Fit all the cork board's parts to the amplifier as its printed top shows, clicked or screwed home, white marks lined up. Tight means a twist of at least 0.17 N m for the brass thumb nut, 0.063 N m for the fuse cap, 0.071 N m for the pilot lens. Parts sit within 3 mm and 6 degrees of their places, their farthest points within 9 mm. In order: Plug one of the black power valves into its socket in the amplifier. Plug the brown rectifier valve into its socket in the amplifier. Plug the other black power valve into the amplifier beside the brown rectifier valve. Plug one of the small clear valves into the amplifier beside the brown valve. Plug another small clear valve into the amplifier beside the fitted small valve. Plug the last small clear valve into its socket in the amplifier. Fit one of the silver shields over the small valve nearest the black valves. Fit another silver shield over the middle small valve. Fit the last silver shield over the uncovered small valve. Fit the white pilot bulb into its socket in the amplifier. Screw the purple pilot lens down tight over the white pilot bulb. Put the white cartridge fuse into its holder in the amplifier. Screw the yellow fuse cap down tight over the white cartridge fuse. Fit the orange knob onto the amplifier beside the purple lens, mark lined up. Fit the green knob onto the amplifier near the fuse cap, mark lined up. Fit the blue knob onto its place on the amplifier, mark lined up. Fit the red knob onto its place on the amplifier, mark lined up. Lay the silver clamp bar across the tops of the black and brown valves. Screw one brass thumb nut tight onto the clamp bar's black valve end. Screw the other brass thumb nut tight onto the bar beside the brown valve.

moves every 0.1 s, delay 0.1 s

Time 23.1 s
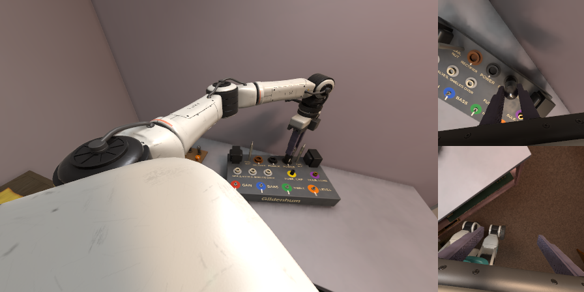C540 R589563201500600500547500412128e589523131 L577604365500600500576500565030e504541348 E562540

L500498500
L500497499
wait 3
L500501500
L500504500500500500510
L500503500500500500509
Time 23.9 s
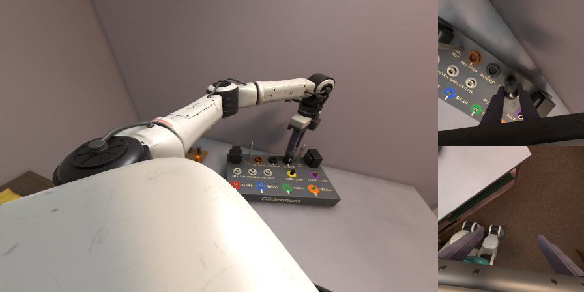C540 R589563201500600500547500412128e589523131 L577604365500600500576500565030e504541348 E562540

L500501500
L500500500
hold
hold
